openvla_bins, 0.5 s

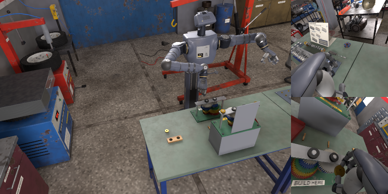R 488 -20 1709, 9 79 60, -21 60 -77, 13, tips 17 27 106, 17 66 107, 7 45 63, -10 42 56, -22 42 51. L 999 -263 1659, -7 94 33, -90 -20 39, 30, tips 16 -16 107, 16 -78 108, 6 -43 74, -10 -40 66, -22 -39 59. Base. Camera 1230, -9 -80 -60

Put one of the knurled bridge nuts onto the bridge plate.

216 116 107 129 138 136 0 128 128 128 128 128 128 128 128 128 128 128 128 128 128 128 128 128 128 128 128 128 80 128 128 128 128 128 128 128 128 128 128 128 128 128 128 128 128 128 128
